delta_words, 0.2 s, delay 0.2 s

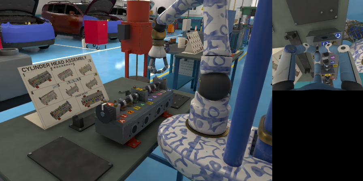R 115 305 1033, 0 100 0, 29 0 -96, 8, tips 0 -13 131, 10 6 131, -10 5 131. Base. Camera 507, 1 37 93, 100 -2 0

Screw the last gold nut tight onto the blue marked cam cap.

R down 16 ccw 6 close 8t500504498i494497496m505496496 B500500500
